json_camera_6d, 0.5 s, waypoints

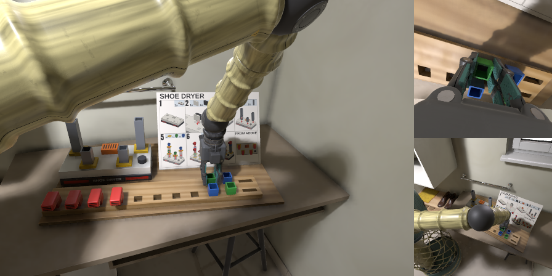R 12 139 899, -6 86 51, 98 -4 18, 31. Camera 633, 6 -86 -51
{"arm": {"position": [0.012, 0.139, 0.899], "rotation": [-0.175, -0.514, 0.840, 0.983, -0.039, 0.180], "gripper": 0.031}}

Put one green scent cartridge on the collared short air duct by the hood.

{"arm": {"position": [0.006, 0.067, 0.858], "rotation": [-0.174, -0.515, 0.839, 0.983, -0.039, 0.181], "gripper": 0.025}}
